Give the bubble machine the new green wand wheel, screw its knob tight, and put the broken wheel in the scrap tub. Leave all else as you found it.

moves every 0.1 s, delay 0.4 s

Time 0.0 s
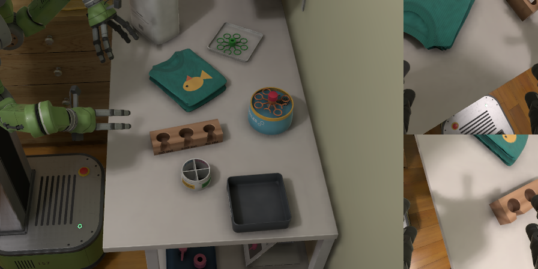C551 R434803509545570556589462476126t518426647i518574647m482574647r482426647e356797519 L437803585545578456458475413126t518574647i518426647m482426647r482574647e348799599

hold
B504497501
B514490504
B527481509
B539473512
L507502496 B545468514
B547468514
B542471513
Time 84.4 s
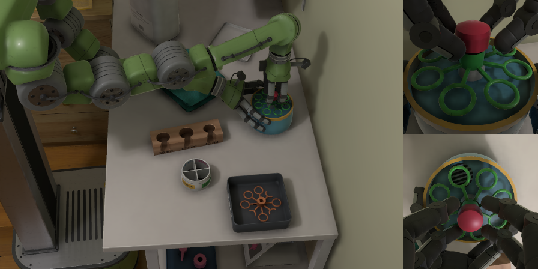C551 R556808539500600500517500401022t519481646i518519647m482519646r482481647e483754515 L553823540592534480479500402126t518572647i518429647m482427646r482573646e422815576

hold
R498499499500500500500
hold
hold
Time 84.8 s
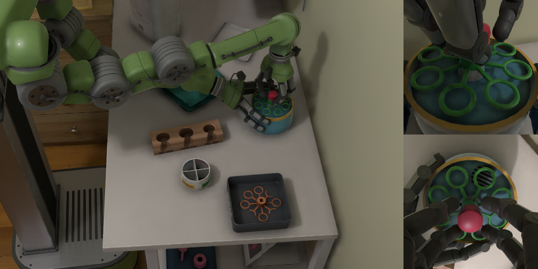C551 R556808539500600499573500431022t519481646i518519647m482519646r482481647e482750515 L553823540592534480479500402126t518572647i518429647m482427646r482573646e422815576

Rt500502500i500497500m500498500r500503500
Rt500504500i500495500m500495500r500505500
Ri500495500r500505500
Rt500504500i500495500m500495500r500505500
Rt500504500i500495500m500495500r500505500
Rt500504500
Rt500501499i500496498m500497498r500505498
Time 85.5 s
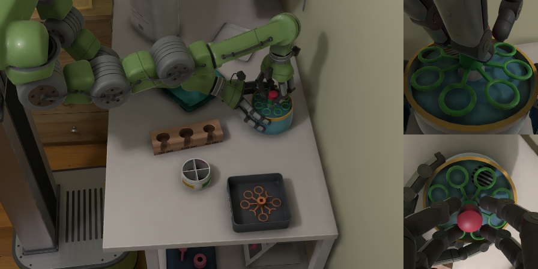C551 R556808539500600499573500432015t519484646i518516647m482516646r482485647e482750515 L553823540592534480479500402126t518572647i518429647m482427646r482573646e422815576

Rt500507496i500488494m500488494r500514493
Rt500514493i500478489m500478489r500524488
Rt500514494
R498498500501502500500r500521490
R498497500500515499500
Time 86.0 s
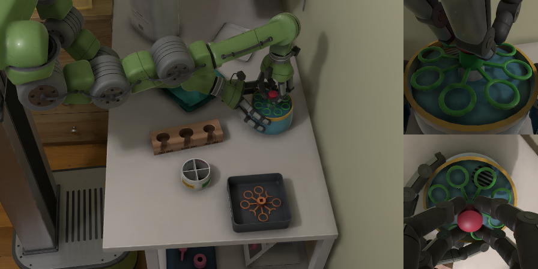C551 R556808539500600499573500432006t519488646i518510646m482511646r482488647e482750515 L553823540592534480479500402126t518572647i518429647m482427646r482573646e422815576

R498497500500529499500i500482491
R498498500500544500500t499511495i500481490m500481491r500522489
R498498500500554500500i500480489m500480490r500523488
R498498500500559500500m500481490r500522488
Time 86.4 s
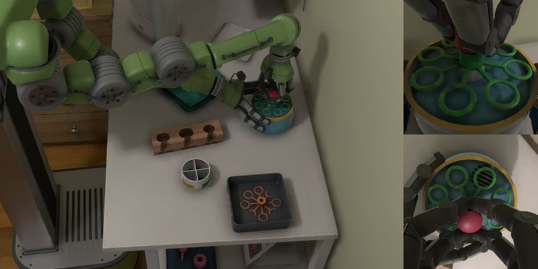C551 R556808539499600500572500431000t519493644i518506644m482506644r482492645e482750515 L553823540592534480479500402126t518572647i518429647m482427646r482573646e422815576

R498498500500560499500t499510496i500483492m500483492r500519491
R498498500500561499500t499507497i500486494m500486494r500516493
R498498500500561500500t499506498i500488495m500488495r500514494
R498498500500560500500t499504498i500491496m500491496r500510495
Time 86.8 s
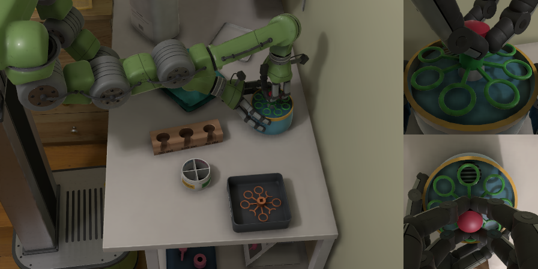C551 R556808539499600500523500403000t519493644i518506644m482506644r482492645e483753515 L553823540592534480479500402126t518572647i518429647m482427646r482573646e422815576

R499498500500560500500t499502500i500494498m500494498r500507497
R499499500500560500500t499501500i500496499m500496499r500505498
R498499500500560500500t499500500i500498499m500497499r500503498
R498499499499560500500i500498499m500497499r500502499 Li500511503m500511503r500490503
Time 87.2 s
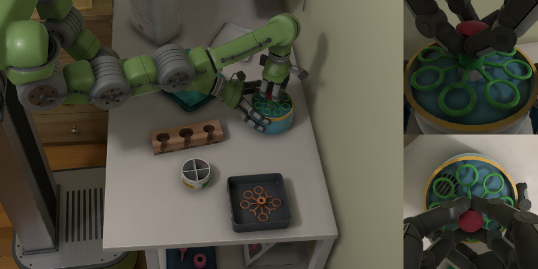C551 R555808539500600500433500426000t519493645i518507645m482507645r482492646e483757515 L553823540592534480479500402126t518572647i518429647m482427646r482573646e422815576

R499499500499561500500t499500500i500497499m500497499r500504499
R499499500500561499500t500499500m500498499r500503499
R498499499500560499500i500498500m500498500
R498500499500560500500
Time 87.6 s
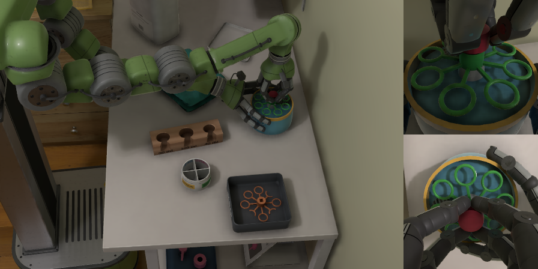C551 R555808539500600500400500491000t519493645i518508646m482509646r482492646e483758515 L553823540592534480479500402126t518572647i518429647m482427646r482573646e422815576

R499499499500560500500t499499501m500498500
R499499499500560500500i500501500m500499500r500500499
R499499499500561500500
R499500499500561500500m500500499
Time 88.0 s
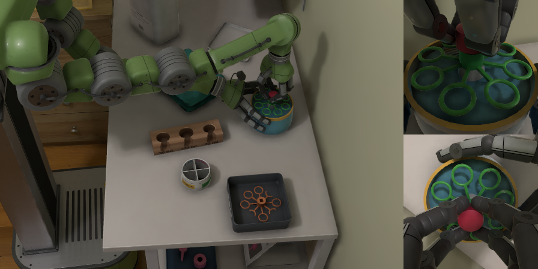C551 R555808539500600500436500577001t519491646i518508646m482509646r482491647e483759515 L553823540592534480479500402126t518572647i518429647m482428646r482573646e422815576

R498500499500560500500i500499500m500499500r500503500
R498499499500560500500
R499499499500560500500
R498499499500560500500
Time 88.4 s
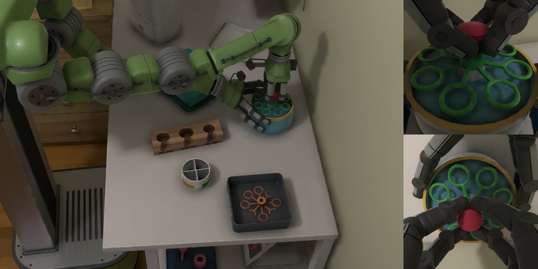C551 R555808540500600500506500600002t519491646i518508646m482509647r482490647e483759515 L553823540592534480479500402126t518572647i518429647m482428646r482573646e422815576

R498500499499560500500
R498500499500560500500
R498499499500556499500
R498499499500536499500t500501500i500499500r500504499
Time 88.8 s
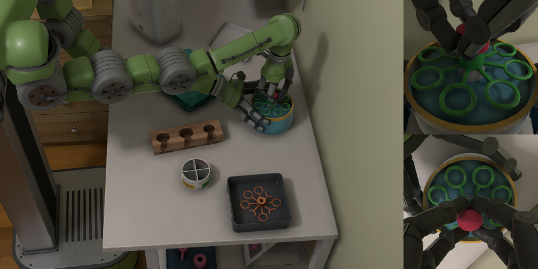C551 R556808540500600500586500552001t519490647i518508647m482509647r482490647e483759515 L553823540592534480479500402126t518572647i518429647m482428646r482573646e422815576

R498500500500514500500
hold
R498499499500500500500t499500500i500502500m500500499r500500499
hold
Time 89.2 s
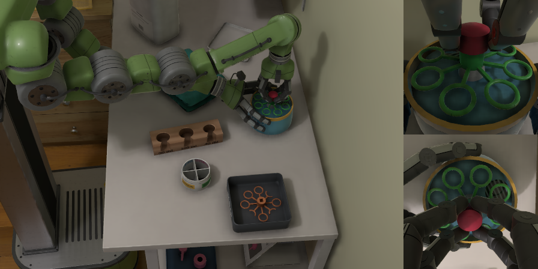C551 R556808539500600500596500474001t519490647i518508647m482509647r482490647e483760515 L553823540592534480479500402126t518572647i518429647m482428646r482573646e422815576

R498500500t499501499i500498499m500498499r500504498
Rm500498500
R498499500500498500500t500498500i500501500m500501500r500501499
R498499500500495500500t500493500i500507500m500506500r500495499
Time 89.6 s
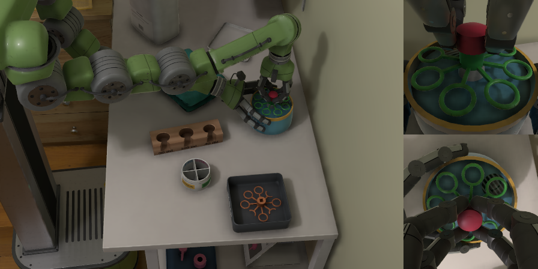C551 R556808539500600500595500468001t519491647i518508647m482509647r482490648e483759515 L553823540592534480479500402126t518572647i518429647m482428646r482573646e422815576

R498499500500486500500t500491500i500511500m500510500r500492499
R498499500500474500500t499491501i500511501m500510501r500491500
R497499500500459500500i500507500r500492500
R497499499500447500500t500498500i500503500m500503500r500497500
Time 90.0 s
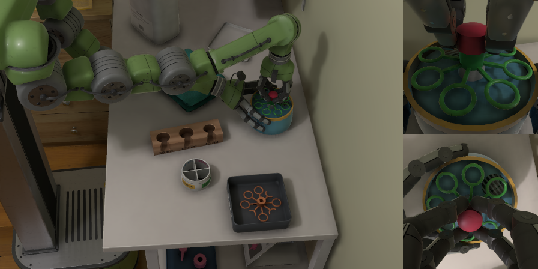C551 R556808539500600500595500470002t519490646i518508646m482509646r482489647e483759515 L553823540592534480479500402126t518572647i518429647m482428646r482573646e422815576

R497499499500442500500
R498498499500440500500
R498500499500440500500
R498499499500440500500
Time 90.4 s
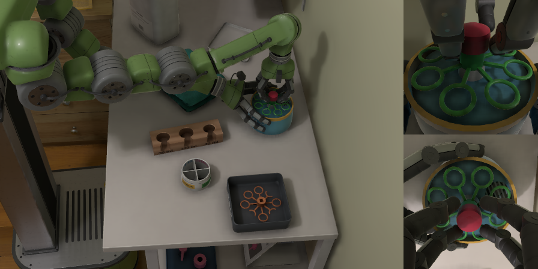C551 R556808540500600500600500505021t518481647i518518647m482519647r482481646e483759515 L553823540592534480479500402126t518572647i518430647m482428646r482573646e422815576

R498499499500440500500
R497499500500440500500e501499500
R498499500500440500500
R498499499500440500500
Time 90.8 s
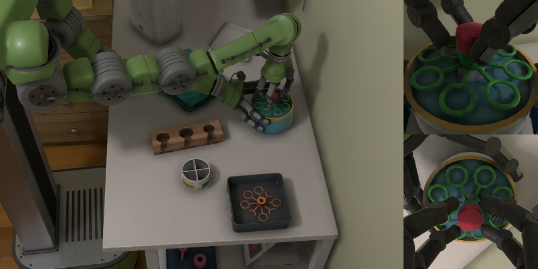C551 R556808539500600500554500584023t519481646i518519646m482520646r482480646e483759515 L553823540592534480479500402126t518572647i518429647m482428646r482573646e422815576

R498498499500440500500e501498500 Le502498500
R497500499500440500500
R498499500500440500500
R497499499499440500500
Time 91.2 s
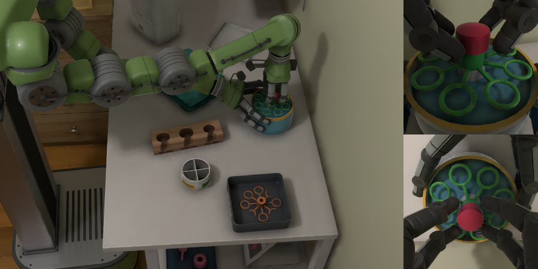C551 R556808540500600500482500598023t519481646i518519646m482520646r482480646e483759515 L553823540592534480479500402126t518572647i518429647m482428646r482573646e423816576

R498498499500440499500e500498500
R498500500500440500500
R498499500500440500500e501498500 Le502498500
R497499500500439500500
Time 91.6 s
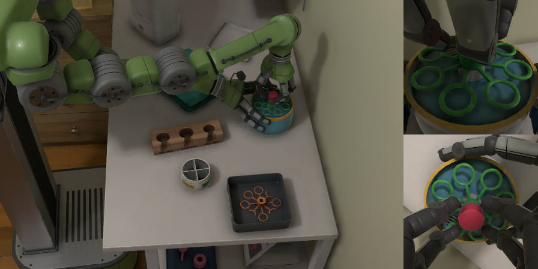C551 R556808539500600500409500541023t519481646i518519646m482520646r482480646e483758515 L553823540592534480479500402126t518572647i518429647m482428646r482573646e422815576

R498499499500440500500
R498499499500440500500
R498499499500440500500
R498499499500440500500
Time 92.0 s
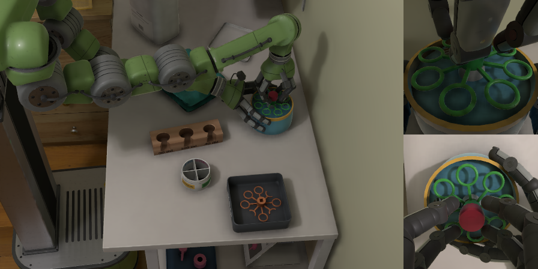C551 R556808539500600500406500467023t519481646i518519646m482520646r482480646e483757515 L553823540592534480479500402126t518572647i518429647m482428646r482573646e422815576

R498499500500440500500
R498499500500440500500
R498499499500440500500e499493499
R498499499501444500500
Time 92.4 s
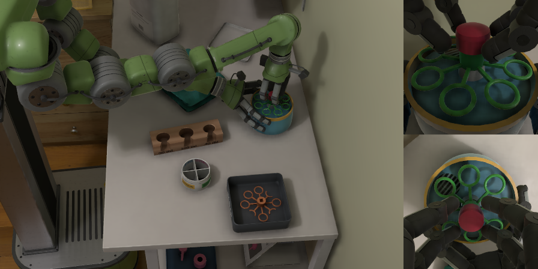C551 R556808539500600499464499407023t519481646i518519646m482520646r482480646e483756515 L553823540592534480479500402126t518572647i518429647m482428646r482573646e422815576

R498500499500464500500
R498499499500486500500
hold
R498499500
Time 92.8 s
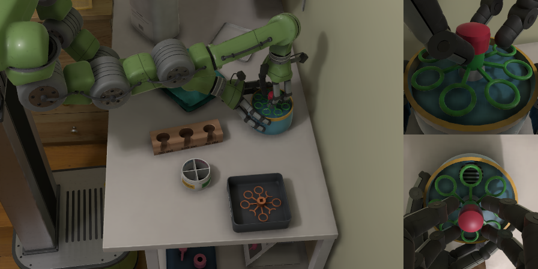C551 R556808539500600499556500417023t519481646i518519646m482520646r482480646e482752515 L553823540592534480479500402126t518572647i518429647m482428646r482573646e422815576

hold
Rt500502500i500497500m500498500r500502500
Rt500505500i500495500m500495500r500504500
R497499499r500504500
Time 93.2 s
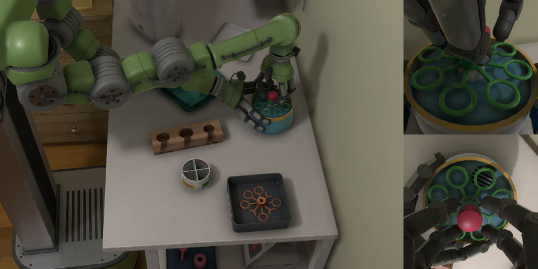C551 R556808539500600500573500431023t519481646i518519646m482520646r482480646e482751515 L553823540592534480479500402126t518572647i518429647m482428646r482573646e422815576

Rt500504500i500495500m500495500r500504500
Rt500504500i500495500m500495500r500504500
Rt500504500r500504500
Rm500497500r500504500
Rt500506498i500491497m500491497r500509497
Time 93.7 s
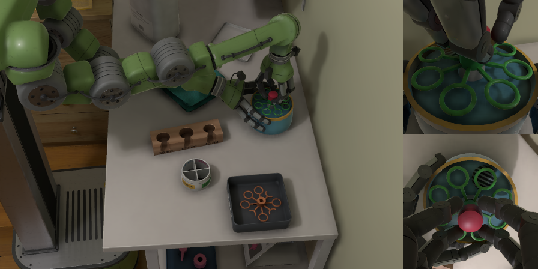C551 R555808539500600500573500431013t519486646i518515647m482515646r482484646e482751515 L553823540592534480479500402126t518572647i518429647m482428646r482573646e422815576

Rt500513494i500480490m500480490r500519491
Rt500515492i500477488m500477488r500522488
R498499500500502500500t500510495i500483492m500484492r500516492
R498498500500514500500t499506497i500488495m500488495r500512495
R498498500500529500500t499504498i500491496m500491496r500509496
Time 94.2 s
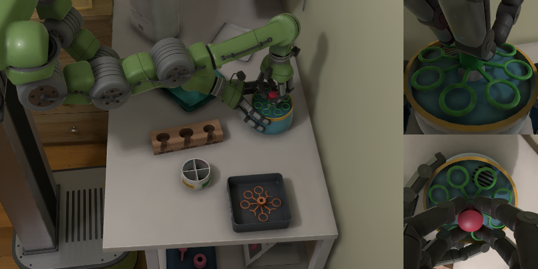C551 R555808539500600500573500431005t519489646i518510646m482511646r482488646e482751515 L553823540592534480479500402126t518572647i518429647m482428646r482573646e422815576

R498498500500544499500t499505498i500490496m500490496r500511496
R498498500500555499500i500489495m500489495
R498498501500560500500t499507497m500488495r500512495
R498498501500561500500t499506497i500490495m500489495r500511495
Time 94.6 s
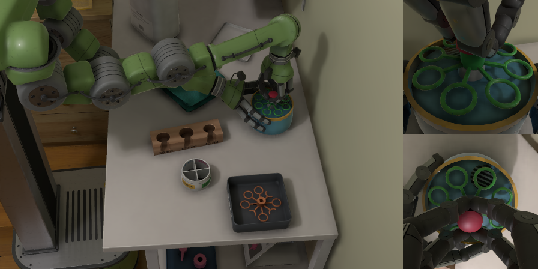C551 R556809539500600500563500422000t519493645i518506645m482508645r482491645e483752515 L553823540592534480479500402126t518572647i518429647m482428646r482573646e422815576

R498498500500560499500t499505498i500492496m500491496r500509496
R498498500500560499500t499503499i500494497m500492497r500507497
R498498500500561500500i500495498m500493498r500506498
R499498500500561500500t500502499i500495498m500494498r500505498
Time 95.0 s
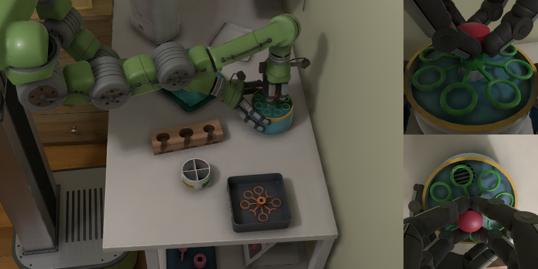C551 R555808539499600500491500400000t519493645i518507645m482508645r482491645e483755515 L553823540592534480479500402126t518572647i518429647m482428646r482573646e422815576

R499498500500560500500t500501500i500496499m500495498r500503499
R498499500500560500500i500497499m500496498r500502499
R498499500500561499500t499499500i500498499m500497499r500501500
R499499500499561499500t499499500i500498499m500498499
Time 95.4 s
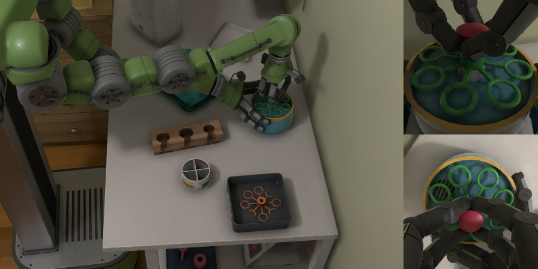C551 R555809539500600500426500433000t519493645i518508645m482509646r482491645e483757515 L553823540592534480479500402126t518572647i518429647m482428646r482573646e422815576

R499499500500561500500r500500501
R499499500500560500500t499499501i500499500m500498500
R498499500500560500500i500498500r500500499
R499499500500561500500r500500499
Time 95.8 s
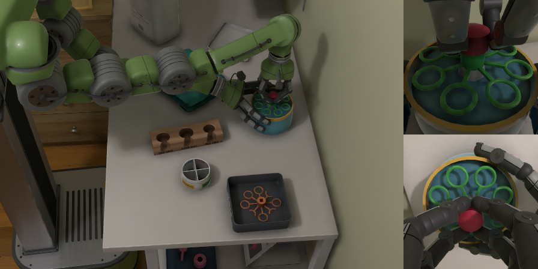C551 R555809539500600500403500523000t519492645i518508646m482510646r482490646e483759515 L553823540592534480479500402126t518572647i518429647m482428646r482573646e422815576

R499500499500561500500i500499499m500498499
R499499499500561500500
R499499499500560500500i500501500m500499499
R499499499500561500500r500500501
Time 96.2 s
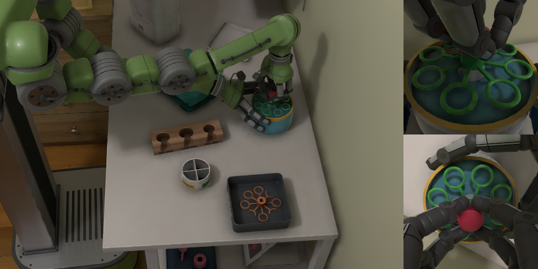C551 R555808539500600500454500589001t519491646i518508646m482510647r482490646e483759515 L553823540592534480479500402126t518572647i518429647m482428646r482573646e422815576

R499499499500561500500i500501501r500499501
R498498499500561499500t500501499i500504501
R497498499500562500500t500502499i500503501m500498500
R497498500500563500500
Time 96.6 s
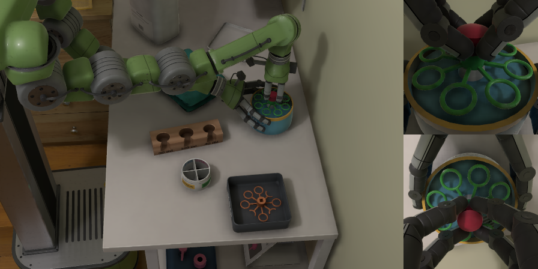C551 R555809540500600500527500596001t518490647i518506645m482510646r482491645e483759515 L553823540592534480479500402126t518572647i518429647m482428646r482573646e422815576

R497498500500564500500
R497498500500560500500
R498499500500540500500
R498498500500519500500
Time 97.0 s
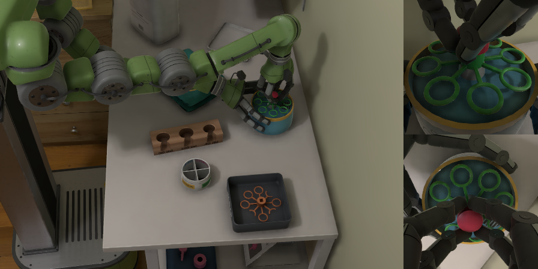C551 R556809539500600500589500545001t518489647i518505645m482511646r482493645e483760515 L553823540592534478477500403126t518573647i518430647m482429647r482573646e422815577

R498498499
R498498499500505499500
hold
hold
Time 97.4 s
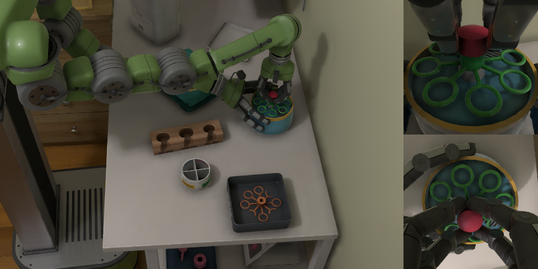C551 R556809539499600500597501475000t518489647i518504645m482510647r482493645e484759515 L553823540592534478476501403126t518572647i518429647m482428646r482573646e422815577

hold
Rt500499500i500507502m500503500r500493502
Rt500492500i500514502m500509500r500487502
Rt500488500i500519502m500513500r500483502
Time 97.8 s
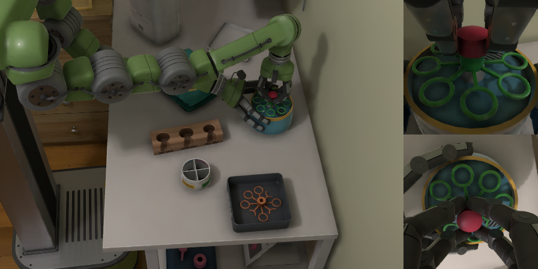C551 R555809539500600500596500472000t518489647i518504645m482510647r482493645e483759515 L553823540592533477476500403126t518573647i518429647m482428646r482573646e422815577

Rt500489500i500520502m500512500r500482502
Ri500518502r500483502
Ri500506500r500494500 Li500509503m500508503r500489504
Ri500501500m500501500r500499500
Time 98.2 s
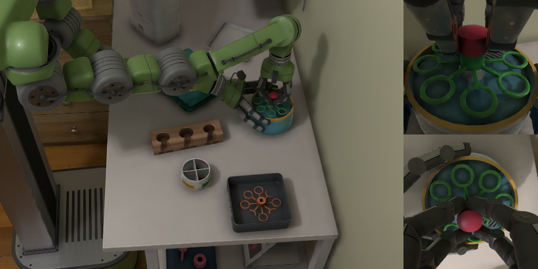C551 R556809539500600500596500471003t519487647i518505644m482512647r482493645e483759515 L553823540592534478476501403126t518573647i518430647m482429647r482573646e422815577

hold
hold
Ri500499500r500501500
hold
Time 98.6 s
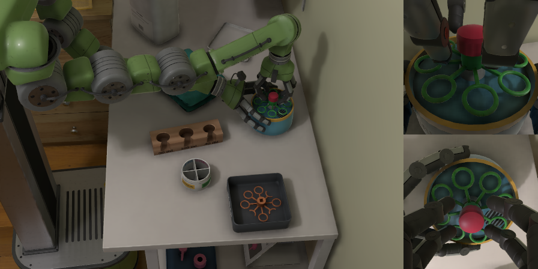C551 R556808539500600500595500468034t519476647i518526647m482524647r482474647e483759515 L553823540592534480478500402126t518573647i518430647m482429647r482573646e423815576

R497498500
R497493500
R498488500
R498480499
R497474499
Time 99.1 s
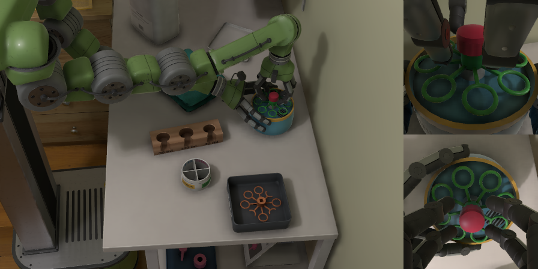C551 R556808539500600500595500468032t519476647i518524647m482524647r482476647e483760515 L553823540592534480479501402126t518573647i518430647m482429647r482573646e423814576

R497466500
R498461500
R498456500 L498501500500497500500
R497452499 L498501499500494500500
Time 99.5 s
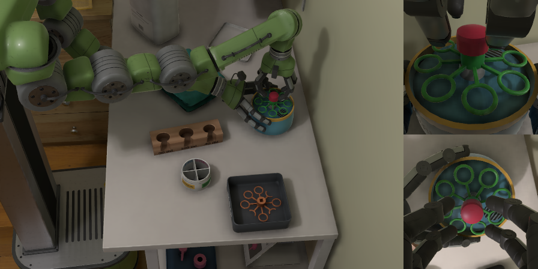C551 R556803539500600500595500468032t519476647i518524647m482524647r482476647e484758515 L553823540592534480479501402126t518573647i518430647m482429647r482573646e423814576

R497454499 L498501498500490500500
R496461499 L498501498500486500500
R497472499 L499501497500482500500
R497483499 L500501496500479500500m500506501
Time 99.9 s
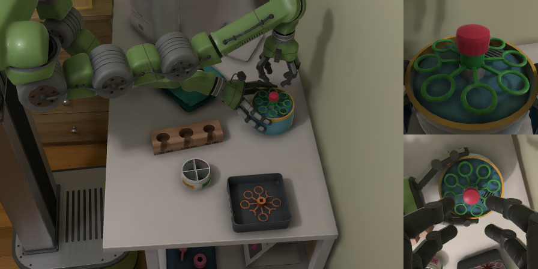C551 R556784539500600500595500468032t519476647i518524647m482524647r482476647e485743516 L553823540593534484483501402126t518573647i518430647m482429647r482573646e423814575

R498492499 L500501496500478500500
L501501497500477500500
L501500497500477500500
L501500497500477500500
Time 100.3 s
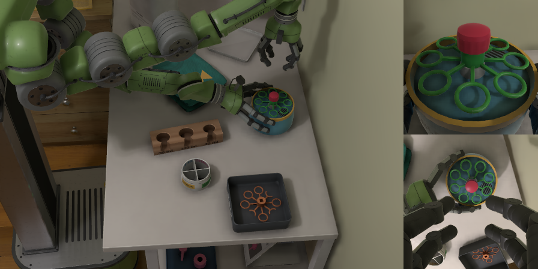C551 R555771540500600500595500468032t519476647i518524647m482524647r482476647e484728516 L552823539594534504504500400126t518573647i518430648m482430648r482573646e425813570

L501500498500478500500
L501500498500479500500
L500500498500481500500
L500500499500484500500t500493502i500507501
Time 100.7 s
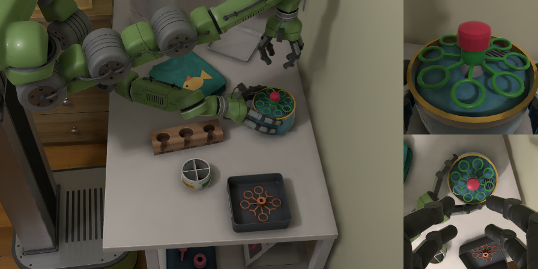C551 R556771539500600500595500468032t519476647i518524647m482524647r482476647e484726515 L553823538589534530532500405126t518573647i518431648m482430647r482572647e432808561

L500499500500488501500
L500499501500491501500
L499499502500494500500
hold
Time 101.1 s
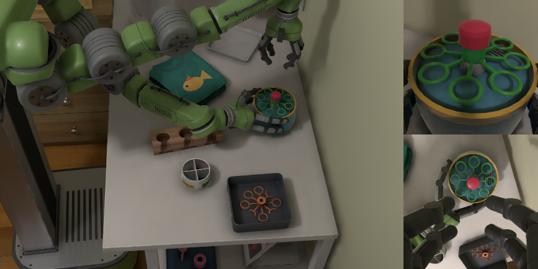C551 R556771539500600500595500468032t519476647i518524647m482524647r482476647e484725515 L553823538580533549552500415125t518573647i518431648m482431647r482572647e439801553

hold
hold
hold
hold
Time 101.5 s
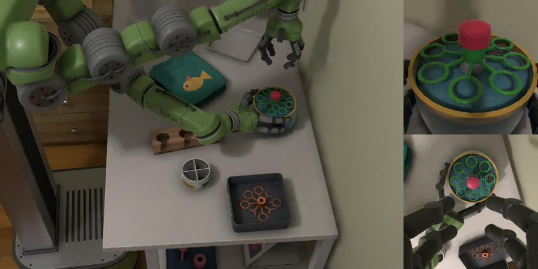C551 R556771539500600500595500468032t519476647i518524647m482524647r482476647e484725515 L553823537575533557560500420125t518572647i518431647m482431647r482572647e444794548

Rt500495500i500505500m500505500r500495500 Lt500497501i500504501m500503501r500496501
Rt500489500i500511500m500511500r500489500 L499499500t500501500i500501500m500501500r500501500
Rt500485500i500516500m500516500r500484500 Li500499500m500499500
Rt500483500i500518500m500518500r500482500 Lt500502500r500502500
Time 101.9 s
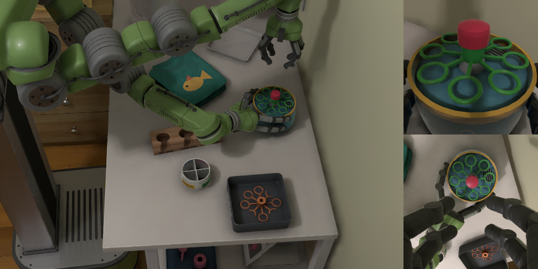C551 R556771539500600500595500468032t519476647i518524647m482524647r482476647e484725515 L553823538575534557561500421125t518571647i518430647m482430647r482571647e444794548

Rt500482500i500519500m500519500r500481500 Lt500503499i500498500m500498500r500502499
Rt500486500i500515500m500515500r500485500 Lt500503499i500498500m500498500r500503499
Lt500508495i500491496m500491496r500509495
Rt500497499 Lt500513492i500486492m500486492r500514491
